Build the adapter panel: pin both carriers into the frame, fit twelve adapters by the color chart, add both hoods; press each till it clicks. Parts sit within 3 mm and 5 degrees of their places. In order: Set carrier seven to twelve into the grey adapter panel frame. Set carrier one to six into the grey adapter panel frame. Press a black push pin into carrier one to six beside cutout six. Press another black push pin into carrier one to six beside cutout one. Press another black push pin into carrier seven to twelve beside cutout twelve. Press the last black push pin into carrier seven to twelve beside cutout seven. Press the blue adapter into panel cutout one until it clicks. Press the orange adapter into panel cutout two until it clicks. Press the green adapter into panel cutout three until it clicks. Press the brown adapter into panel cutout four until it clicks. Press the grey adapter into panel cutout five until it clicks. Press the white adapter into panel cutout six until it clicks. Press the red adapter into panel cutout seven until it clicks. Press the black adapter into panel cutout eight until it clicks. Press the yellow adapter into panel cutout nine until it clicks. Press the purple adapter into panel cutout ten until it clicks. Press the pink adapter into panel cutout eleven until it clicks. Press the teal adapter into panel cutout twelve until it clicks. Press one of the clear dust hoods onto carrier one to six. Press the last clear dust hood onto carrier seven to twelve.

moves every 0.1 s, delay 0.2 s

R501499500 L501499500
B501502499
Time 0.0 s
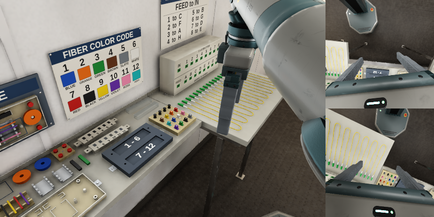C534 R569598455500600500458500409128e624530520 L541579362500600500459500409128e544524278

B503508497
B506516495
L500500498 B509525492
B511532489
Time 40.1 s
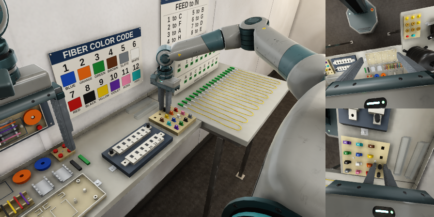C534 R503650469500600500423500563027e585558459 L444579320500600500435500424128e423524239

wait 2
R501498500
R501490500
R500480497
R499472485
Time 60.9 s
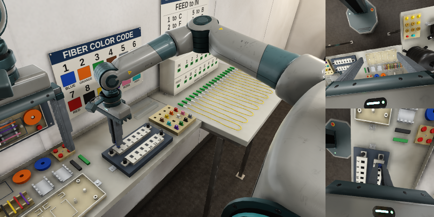C534 R460643405500600500423500563012e535553439 L444579320500600500435500424128e423524239

R502516501
R501520500
R501520500
R501517500500500500500
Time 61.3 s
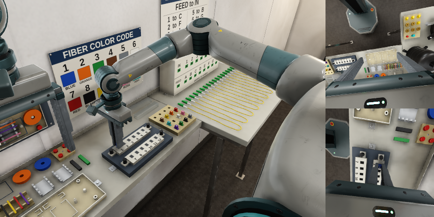C534 R460646405500600500423500563012e535555439 L444579320500600500435500424128e423524239

R501508500
R502502500
R502499500
R502497500
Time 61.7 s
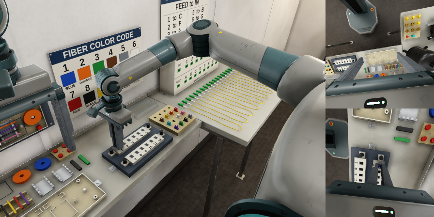C534 R460647405500600500423500564012e534556439 L444579320500600500435500424128e423524239

R502496500
hold
hold
hold
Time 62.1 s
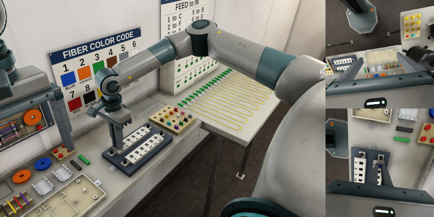C534 R460647405500600500423500563012e535556439 L444580320500600500435500424128e423524239

hold
R502499500
hold
hold
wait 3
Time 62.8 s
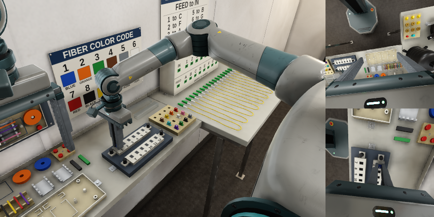C534 R460647405500600500423500564012e535556439 L444579320500600500435500424128e423524239

hold
hold
R501499500500500500516
hold
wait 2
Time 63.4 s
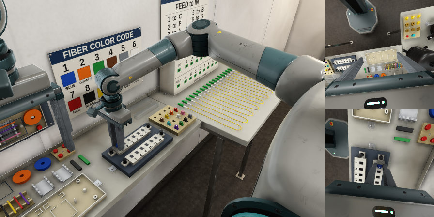C534 R460647405500600500423500563028e535556439 L444579320500600500435500424128e423524239

R502497500
R502490500
R504482502
R513479513
R524482526
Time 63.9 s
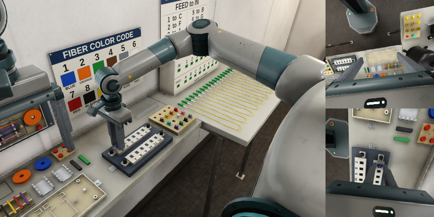C534 R460645405500600500423500563028e535555439 L444579320500600500435500424128e423524239

R536489538
R542495545
R545498548
R545499549e549499522
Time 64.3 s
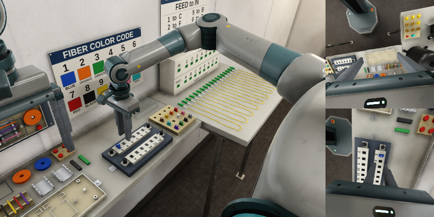C534 R468640414500600500423500563028e543552444 L444579320500600500435500424128e423524239

R545499548e548498519
R545499548
R545500548
R545500548
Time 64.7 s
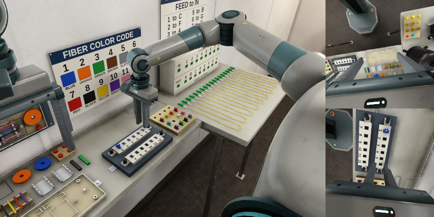C534 R483640431500600500423500563028e561552453 L444579320500600500435500424128e423524239

R545499548
R545499548
R544499547e543501505
R541502544
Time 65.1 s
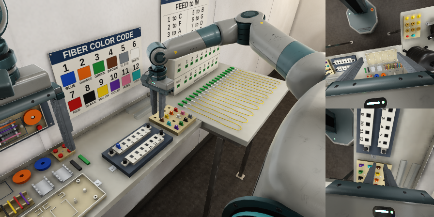C534 R498640448500600499423500563028e579553458 L444579320500600500435500424128e423524239

R529510531
R517516517
R506515506
hold
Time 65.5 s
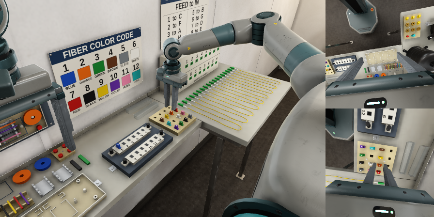C534 R511643462500600499423500563028e594555460 L444579320500600500435500424128e423525239

hold
R501499498
hold
R501500499
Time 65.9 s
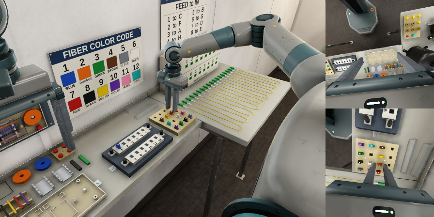C534 R511645462500600500423500563028e594556460 L444579320500600500435500424128e423525239

R501505499
R501511499
R501513499
R500511499
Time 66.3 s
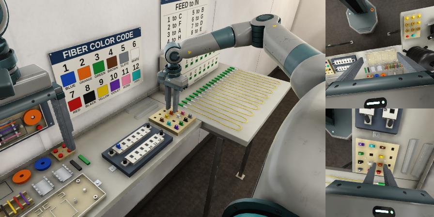C534 R511647462500600500423500563028e594556460 L444579320500600500435500424128e423525239

R500506499
hold
hold
R501499499500500500473
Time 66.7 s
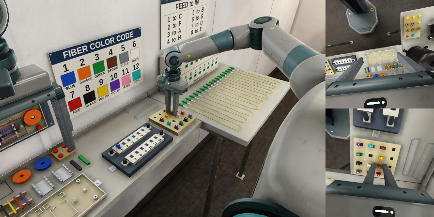C534 R511650462500600500423500563028e593558460 L444579320500600500435500424128e423525239

hold
hold
hold
R501496499
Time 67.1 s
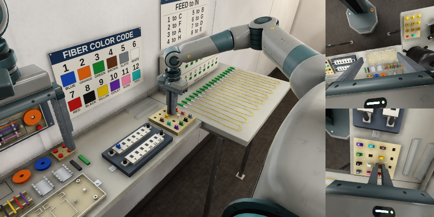C534 R511650462500600500423500563012e593558460 L444579320500600500435500424128e423525239

R501486499
R498476497
R489471486
R477474474e476484497
R466483461e462488496
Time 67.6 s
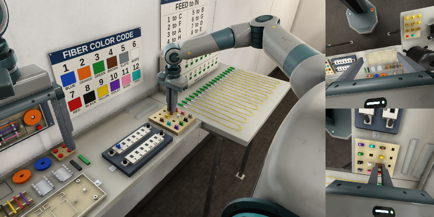C534 R510644461500600500423500564012e593556460 L444579320500600500435500424128e423525239

R459491454
R456497449
R455500448
R456499448
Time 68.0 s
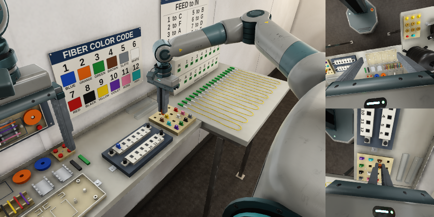C534 R499640449500600500423500563012e584552459 L444579320500600500435500424128e423524239

R456499449e444499484
R456499449e444497481
R456499449
R456499450
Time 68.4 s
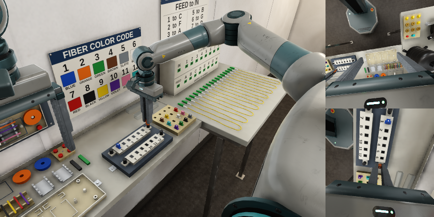C534 R482640429501600500423501564012e561551453 L444579320500600500435500424128e423524239

R458500453
R467505463
R478508474
R490507486
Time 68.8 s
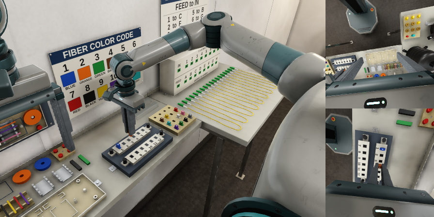C534 R467640413501600500423501563012e544552445 L444579320500600500435500424128e423524239

hold
hold
hold
hold
